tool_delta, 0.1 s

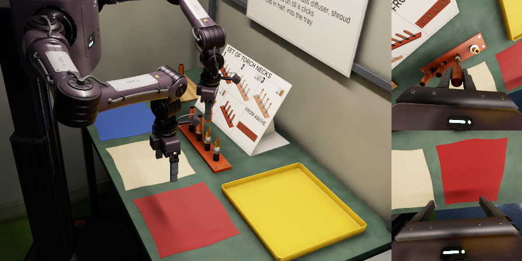R -61 810 1051, 0 100 0, 41 0 -91, 110. L 73 804 1350, 0 100 0, -18 0 -98, 27. Base. Camera 970, 2 54 84, 100 -3 0

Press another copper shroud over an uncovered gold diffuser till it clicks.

R500499500500500500500 L503505500500500500497 B500500500
